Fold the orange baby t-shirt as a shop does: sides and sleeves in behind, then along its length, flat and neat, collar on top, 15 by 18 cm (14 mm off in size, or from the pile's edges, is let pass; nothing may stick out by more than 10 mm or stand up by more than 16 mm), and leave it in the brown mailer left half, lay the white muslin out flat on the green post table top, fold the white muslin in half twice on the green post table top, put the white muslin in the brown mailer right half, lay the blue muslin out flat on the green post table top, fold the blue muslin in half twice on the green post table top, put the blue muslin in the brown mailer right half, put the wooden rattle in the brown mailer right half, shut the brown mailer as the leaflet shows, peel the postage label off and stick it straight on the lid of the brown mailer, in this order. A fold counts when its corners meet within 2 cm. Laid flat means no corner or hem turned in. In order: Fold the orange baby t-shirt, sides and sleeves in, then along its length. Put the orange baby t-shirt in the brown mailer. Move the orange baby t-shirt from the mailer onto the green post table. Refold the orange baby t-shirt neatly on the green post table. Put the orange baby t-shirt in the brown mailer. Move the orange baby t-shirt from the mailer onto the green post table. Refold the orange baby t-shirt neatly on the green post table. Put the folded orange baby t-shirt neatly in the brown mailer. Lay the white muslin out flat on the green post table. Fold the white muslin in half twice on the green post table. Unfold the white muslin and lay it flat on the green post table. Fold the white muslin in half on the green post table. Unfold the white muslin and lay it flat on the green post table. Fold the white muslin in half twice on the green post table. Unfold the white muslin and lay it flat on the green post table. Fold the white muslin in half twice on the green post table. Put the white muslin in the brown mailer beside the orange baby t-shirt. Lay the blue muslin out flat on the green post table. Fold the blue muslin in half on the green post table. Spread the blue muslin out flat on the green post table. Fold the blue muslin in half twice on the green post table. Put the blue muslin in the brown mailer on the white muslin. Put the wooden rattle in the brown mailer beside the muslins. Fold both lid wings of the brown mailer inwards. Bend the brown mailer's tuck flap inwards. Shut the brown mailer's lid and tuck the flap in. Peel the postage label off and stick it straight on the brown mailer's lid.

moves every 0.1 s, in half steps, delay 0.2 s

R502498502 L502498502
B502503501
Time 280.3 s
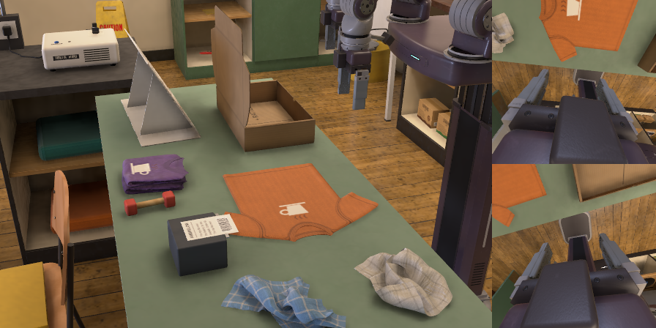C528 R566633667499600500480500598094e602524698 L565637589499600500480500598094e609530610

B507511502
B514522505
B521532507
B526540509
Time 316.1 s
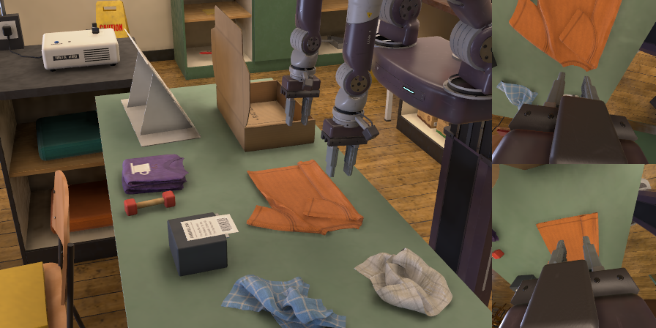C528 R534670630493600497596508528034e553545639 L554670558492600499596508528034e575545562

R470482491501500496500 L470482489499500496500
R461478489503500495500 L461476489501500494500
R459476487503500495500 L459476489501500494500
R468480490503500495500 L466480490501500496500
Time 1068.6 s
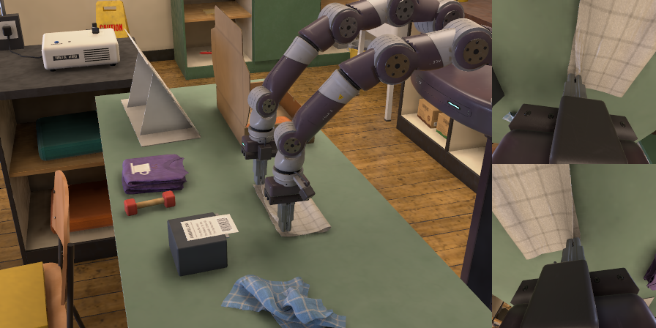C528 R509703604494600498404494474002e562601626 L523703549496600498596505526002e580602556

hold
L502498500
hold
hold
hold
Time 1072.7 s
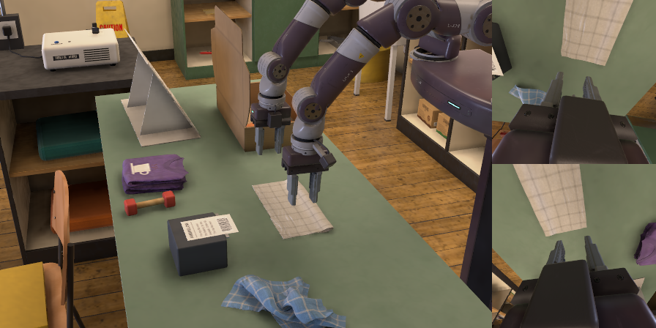C528 R515680606494600499404494474041e565577627 L532680543496600498596504526041e583576553

B540500500
B535500500
R507494503500500500500 B524500499
R513490504
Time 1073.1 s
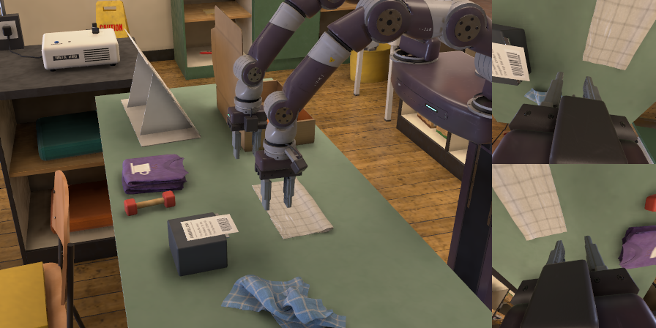C528 R497682601495600499404495474041e549577623 L514681539497600498596503526041e568577549

hold
hold
hold
hold
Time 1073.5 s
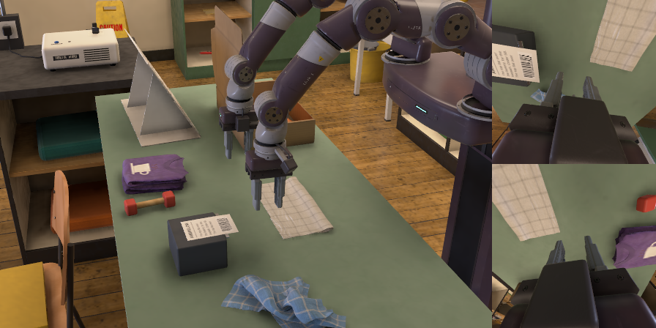C528 R497680601495600499404494474041e547577622 L514680539496600498596505526041e566576548

hold
hold
hold
hold
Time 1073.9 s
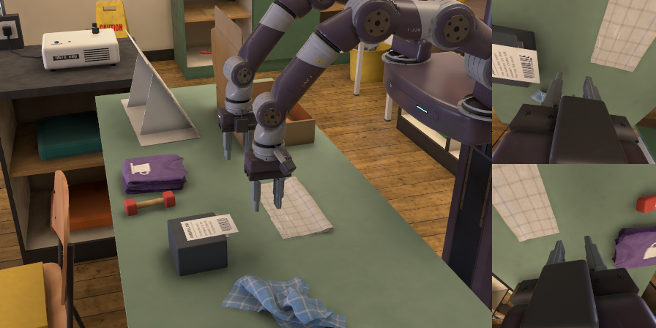C528 R495681601495600499404495474041e547577622 L513681539497600498596504526041e566576548

hold
R504500501500506500500 L505498495
R509502504500514500500 L512496490502500500500
R516502507500520498500 L520494486502500502500
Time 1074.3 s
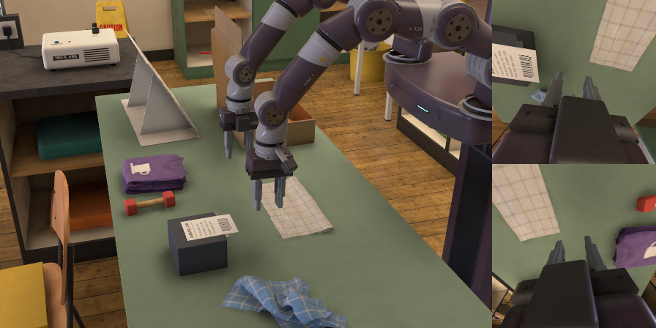C528 R496681601495600499403495476041e547577622 L513680538497600498596504526041e566576548

R520502508500524498500 L525492483502500502500
R522502510500528498500 L527490479502500502500
R524504510500530498500 L528490474504500499500
R524506510500532498500 L528492474504500499500
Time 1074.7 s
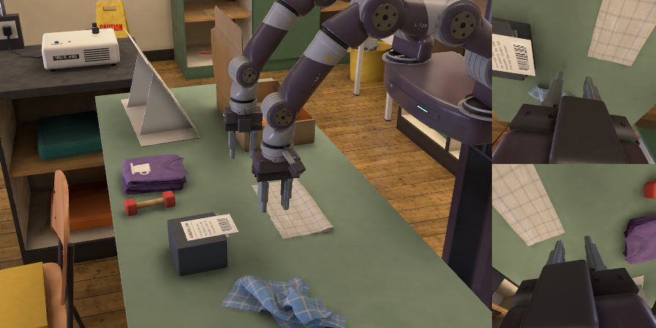C528 R500682603496600499400496494041e548576623 L518679534495600500596504526041e568572545

R524504510502532498500 L530492476502500502500
R525504512502530498500 L530490476502500502500
R524504510500530498500 L528490476504500501500
R524506510500532498500 L528490476
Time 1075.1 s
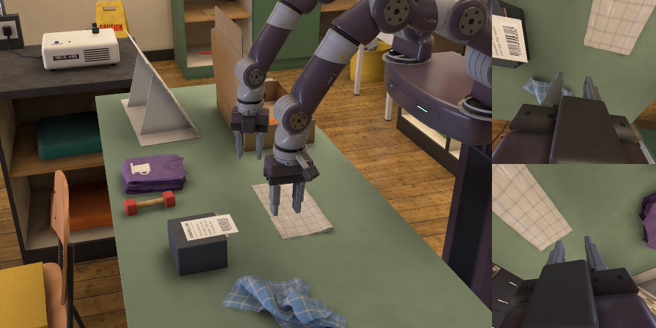C528 R505683605498600500402498518041e549574623 L524677528495600503596505526041e572569540

R520506510500532498500 L528490478502500500500
R520506508500532498500 L527492479504500499500
R520508508500532498500 L525492481
R518510507500532498500 L525490483504500501500
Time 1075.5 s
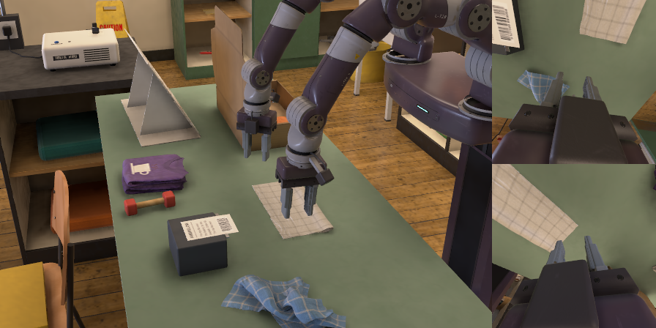C528 R509685607499600500409499542041e550573624 L530676523494600505596504527041e575566536

R516510507500532498500 L525490483506500501500
R516512507498530498500 L523490483506500499500
R513514506498530498500 L522490486504500499500
R513514506498532498500 L522490488504500499500
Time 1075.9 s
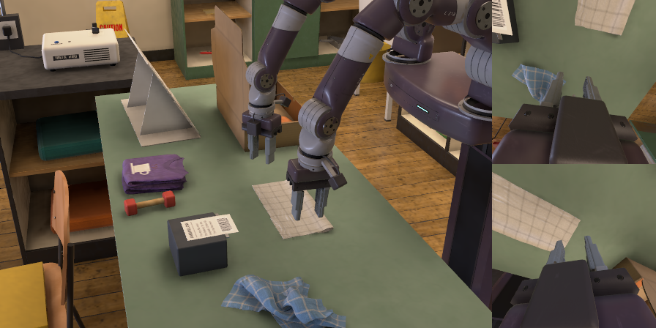C528 R513688608500600499422501563041e550574624 L535674519494599509596503527041e578564532

R513516506498532498500 L522490488506500499500
R511516506498532498500 L522492488506500499500
R511518504500532498500 L522492488506500499500
R511518504500532500500 L522490488506500499500
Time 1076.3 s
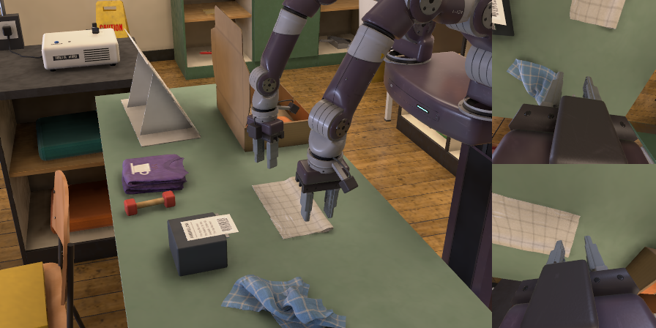C528 R515692609502600497440503580041e549576625 L540672516494599513596502527041e581562529

R511516504498530500500 L522490488504500499500
R511514506498528498500 L520492488504500499500
R511514504498526498500 L519492490504500497500
R509510504498520500500 L515492493504500497500
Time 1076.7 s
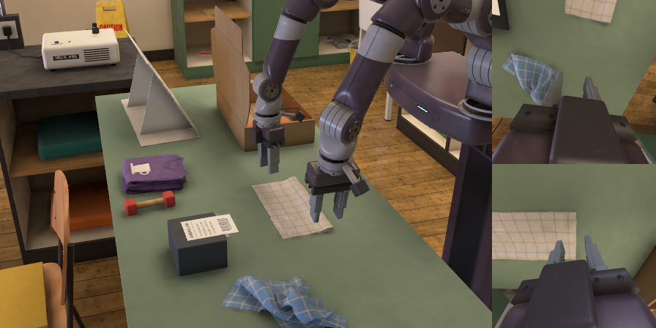C528 R517696610502600496461504592041e548578625 L544671513495598517596500527041e584561526

R507506505498514500500 L511494496
R505502503500508500500
L504498499
hold
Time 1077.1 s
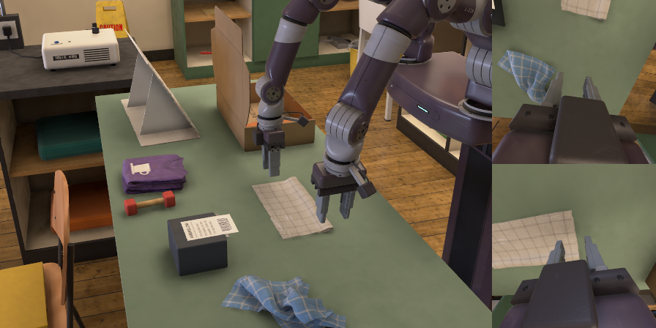C528 R518698610501600495472505596041e548579625 L546670511496598519596499527041e585560525

hold
R502508500
R504514499
R502516502
